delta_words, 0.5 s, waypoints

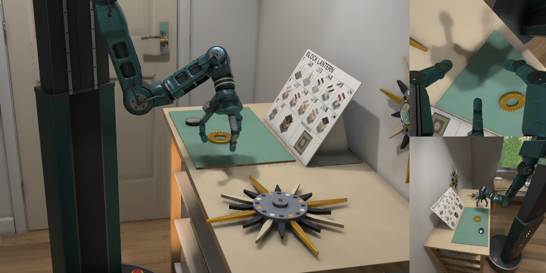R 75 657 1555, 0 100 0, -36 0 93, 101, tips 0 -59 153, 51 30 153, -51 29 153. Base. Camera 742, 1 39 92, 100 -2 0

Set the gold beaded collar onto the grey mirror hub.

R near 1 open 1t500500500i501501500m500501500 B500500662
